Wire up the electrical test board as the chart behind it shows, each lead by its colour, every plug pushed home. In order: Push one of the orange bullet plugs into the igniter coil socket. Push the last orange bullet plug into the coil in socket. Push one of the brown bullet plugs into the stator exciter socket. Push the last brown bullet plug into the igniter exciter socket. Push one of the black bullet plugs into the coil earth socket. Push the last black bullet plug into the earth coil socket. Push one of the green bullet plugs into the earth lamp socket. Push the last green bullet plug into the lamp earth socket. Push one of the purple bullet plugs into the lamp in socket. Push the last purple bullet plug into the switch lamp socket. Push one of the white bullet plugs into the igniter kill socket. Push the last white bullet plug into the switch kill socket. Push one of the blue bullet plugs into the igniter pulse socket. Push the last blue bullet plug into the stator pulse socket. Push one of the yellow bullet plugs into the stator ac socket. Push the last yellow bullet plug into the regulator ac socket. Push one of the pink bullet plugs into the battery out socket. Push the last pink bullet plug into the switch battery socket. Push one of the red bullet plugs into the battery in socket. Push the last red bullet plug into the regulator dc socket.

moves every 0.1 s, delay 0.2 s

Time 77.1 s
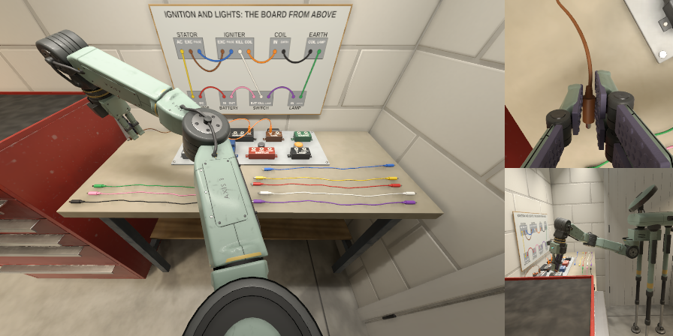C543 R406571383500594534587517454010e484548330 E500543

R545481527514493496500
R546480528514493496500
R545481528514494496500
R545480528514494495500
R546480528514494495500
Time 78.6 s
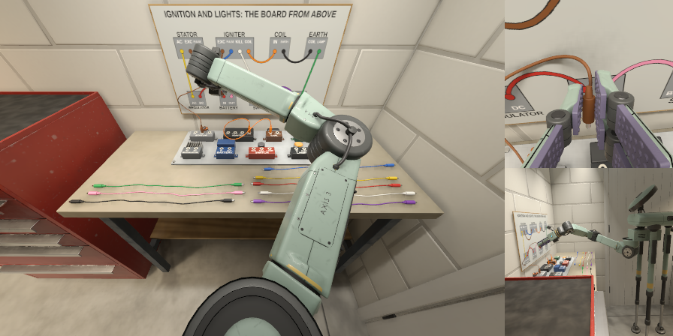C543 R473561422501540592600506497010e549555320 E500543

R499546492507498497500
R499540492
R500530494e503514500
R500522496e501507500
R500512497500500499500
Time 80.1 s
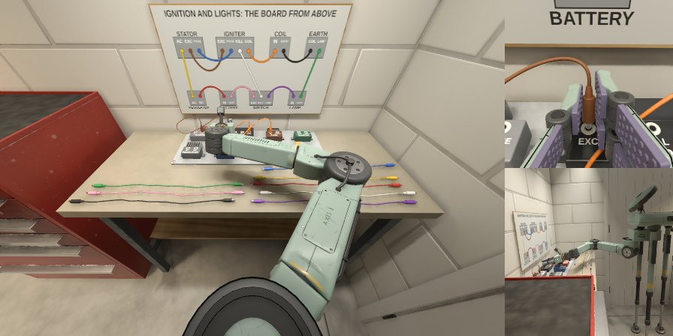C543 R473590418500530595600500500011e555571320 E500543

R499500494487500500490
R499502495491500500500
R499504497
R499507499
R500511500
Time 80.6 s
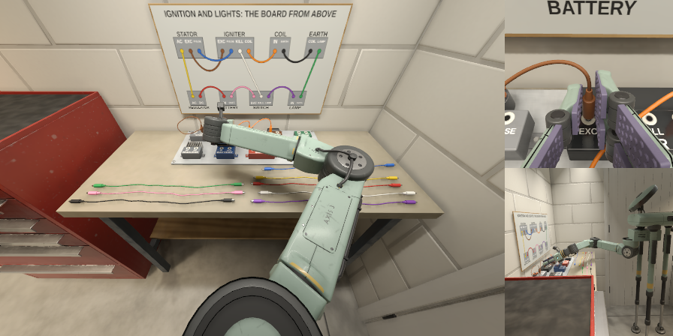C543 R473590416500543590600500500011e554567320 E500543

R500513500
R500516500
R499516500
hold
hold
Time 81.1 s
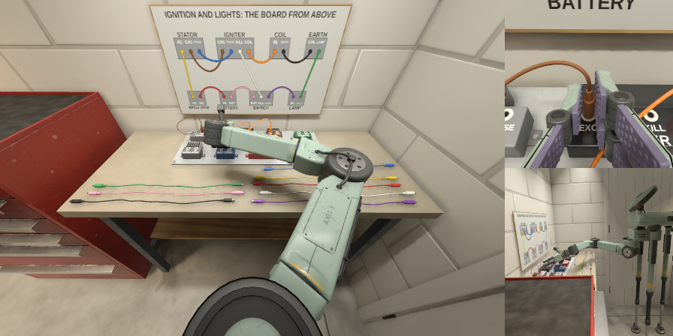C543 R473592417500541591600500500010e554569320 E500543

R500506500
R500501500496500501510
R500500500
hold
hold
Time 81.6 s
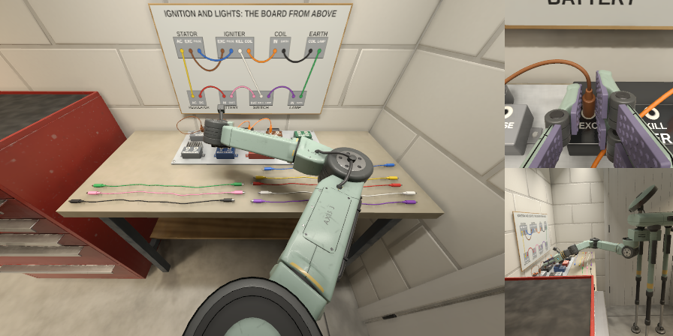C543 R473592416500544590600500500017e554568320 E500543

R500498498e501496499
R500490487e503489496
R500481475499500498500
R500479472495497494500
R501480473491494489529
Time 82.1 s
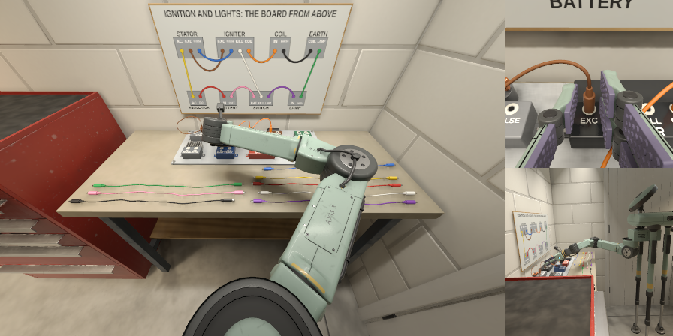C543 R473587409500545589600498500021e555565318 E500543

R501481475489492487500
R501483477489492487500
R501485477489491487500
R501486476489490487500
R501489475489490488500e501486493
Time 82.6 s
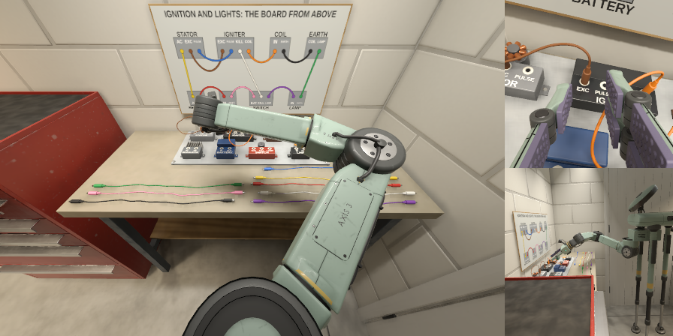C543 R474578397500560580596478516039e557550313 E500543

R502493473488490489500e502499498
R502496473488490489500e502501499
R502497472489489489500
R501498472489488490500
R502500471489488490500
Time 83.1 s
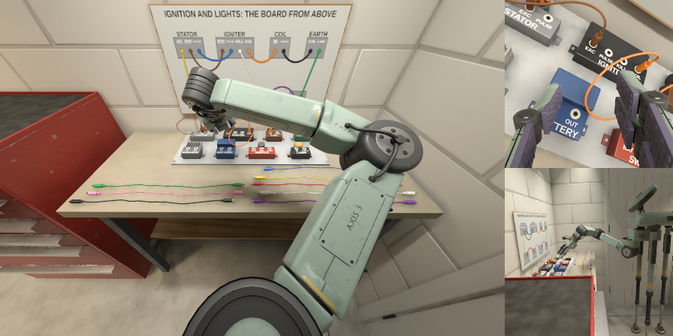C543 R475574383500575566585465540050e558546310 E500543

R502501472489488491500
R502500471488487492500
R502501471488487492500
R502502472489487492500
R501504472489487493500
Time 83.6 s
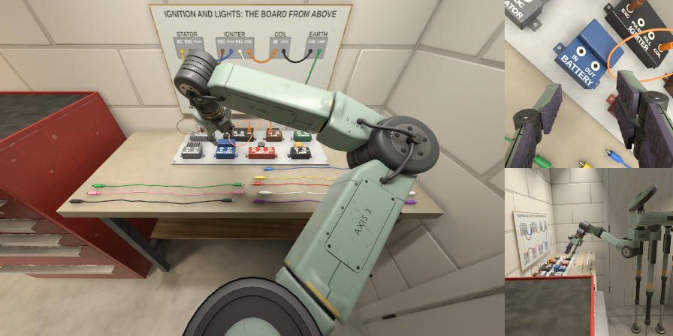C543 R476574367500587550566463566050e559543307 E500543

R501505472489486494500
R502506472488486494500
R502507473488486495500
R501509473489486495500e502502499
R502512473489485496500e503504499
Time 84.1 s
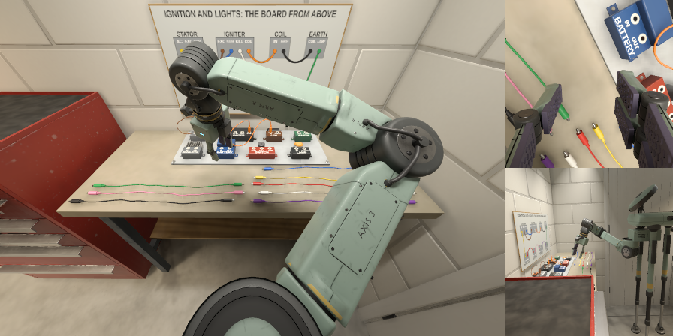C543 R477577351500595531541472587050e560544307 E500543

R502513474489485497500
R501514475489485497500
R501515476489485497500
R501516477489486498500e503509502
R502517476490487499500e505506498
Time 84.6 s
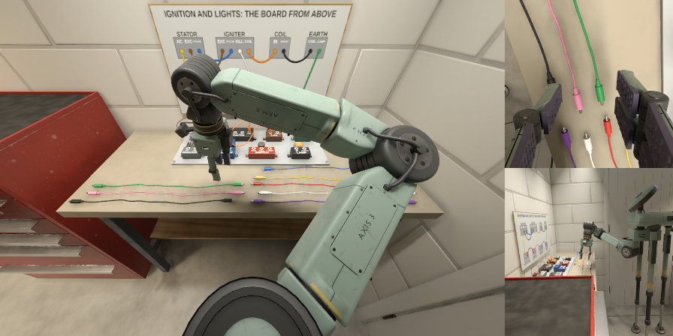C543 R478584337500599512513488598050e562549308 E500543

R502516478492489500500e506502495
R501509486495494500500e504500496
R500503495e501500499
hold
hold
